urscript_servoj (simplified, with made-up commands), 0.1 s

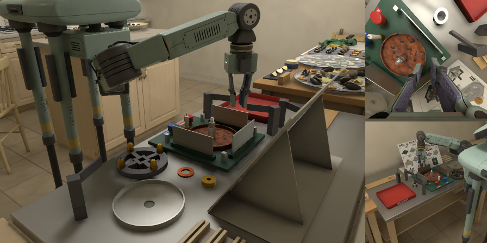R joints 39 109 -72 95 -68 105 -75, 695 108 143, 0 1 -100, 67 74 0, 18. Torso joints 555. Base. Camera 1114 -643 445, -60 70 -40, 76 64 -2
servoj([0.6733, 1.9013, -1.2511, 1.6653, -1.1907, 1.8360, -1.3113])
rq_move(216)
set_torso([0.555])
set_base([0.000, 0.000, 0.0000])

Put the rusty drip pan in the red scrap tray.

servoj([0.6946, 1.8445, -1.3031, 1.7302, -1.2478, 1.7795, -1.3038])
